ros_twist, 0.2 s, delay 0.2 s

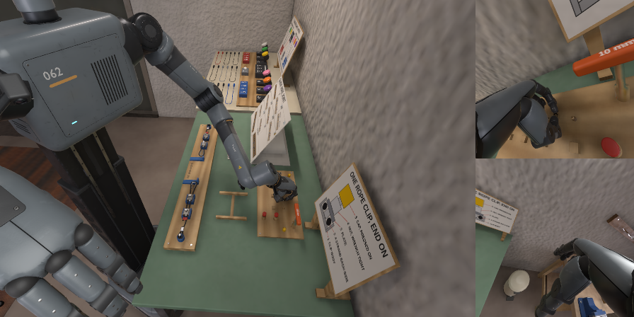R 477 -283 532, 0 0 -100, 100 0 0, 96, tips 17 -13 122, 29 106 123, 6 107 125, -18 107 121. L 571 317 17, 0 1 -100, -58 -82 0, 0, tips 17 -34 108, 25 -55 109, 6 -44 68, -13 -42 61. Base. Camera 671 -299 794, -34 65 -68, 88 47 2

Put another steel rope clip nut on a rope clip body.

right_twist: {linear: {x: 0.000, y: 0.000, z: 0.000}, angular: {x: 0.00, y: 0.00, z: 0.00}}
right_gripper: {position: 0.096}
right_thumb: {thumb_x: 0.000, thumb_y: 0.000, thumb_z: 0.000}
right_index: {index_x: 0.000, index_y: 0.000, index_z: 0.000}
right_middle: {middle_x: 0.000, middle_y: 0.000, middle_z: 0.000}
right_ring: {ring_x: 0.000, ring_y: 0.000, ring_z: 0.000}
left_twist: {linear: {x: -0.167, y: 0.042, z: 0.037}, angular: {x: 0.01, y: -0.01, z: -0.29}}
left_gripper: {position: 0.000}
left_thumb: {thumb_x: 0.000, thumb_y: 0.000, thumb_z: 0.000}
left_index: {index_x: 0.000, index_y: 0.000, index_z: 0.000}
left_middle: {middle_x: 0.000, middle_y: 0.000, middle_z: 0.000}
left_ring: {ring_x: 0.000, ring_y: 0.000, ring_z: 0.000}
cmd_vel: {linear: {x: 0.000, y: 0.000}, angular: {z: 0.00}}
